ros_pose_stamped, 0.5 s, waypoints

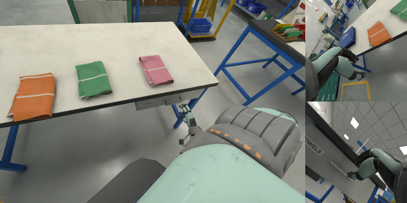R 238 -453 731, 80 -37 -47, 43 -20 88, 31, tips 13 18 105, 17 61 105, 3 61 105. L 430 239 1002, 0 0 -100, -100 0 0, 40, tips 13 -13 104, 18 -65 105, 3 -66 105. Base. Head -43 49. Camera 139 -54 1308, 34 -45 -83, -67 -73 12
right_pose: {position: {x: 0.2379, y: -0.4532, z: 0.7309}, orientation: {x: 0.722, y: 0.464, z: 0.277, w: 0.431}}
right_gripper: {position: 0.0309}
right_thumb: {thumb_x: 0.0128, thumb_y: 0.0176, thumb_z: 0.1048}
right_index: {index_x: 0.0175, index_y: 0.0611, index_z: 0.1052}
right_middle: {middle_x: 0.0033, middle_y: 0.0611, middle_z: 0.1049}
left_pose: {position: {x: 0.4304, y: 0.2391, z: 1.0024}, orientation: {x: 0.706, y: -0.708, z: 0.001, w: 0.001}}
left_gripper: {position: 0.0399}
left_thumb: {thumb_x: 0.0127, thumb_y: -0.0129, thumb_z: 0.1043}
left_index: {index_x: 0.0175, index_y: -0.0652, index_z: 0.1050}
left_middle: {middle_x: 0.0034, middle_y: -0.0657, middle_z: 0.1051}
base: {forward: 0.0000, left: 0.0000, turn_left: 0.000}
head: {pan: -0.751, tilt: 0.851}

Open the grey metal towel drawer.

right_pose: {position: {x: 0.2977, y: -0.4810, z: 0.6971}, orientation: {x: 0.723, y: 0.461, z: 0.276, w: 0.434}}
right_gripper: {position: 0.0306}
right_thumb: {thumb_x: 0.0128, thumb_y: 0.0175, thumb_z: 0.1048}
right_index: {index_x: 0.0175, index_y: 0.0607, index_z: 0.1057}
right_middle: {middle_x: 0.0033, middle_y: 0.0603, middle_z: 0.1052}
left_pose: {position: {x: 0.4302, y: 0.2390, z: 1.0026}, orientation: {x: 0.706, y: -0.708, z: 0.001, w: 0.001}}
left_gripper: {position: 0.0400}
left_thumb: {thumb_x: 0.0131, thumb_y: -0.0125, thumb_z: 0.1047}
left_index: {index_x: 0.0178, index_y: -0.0661, index_z: 0.1056}
left_middle: {middle_x: 0.0035, middle_y: -0.0660, middle_z: 0.1048}
head: {pan: -0.749, tilt: 0.851}
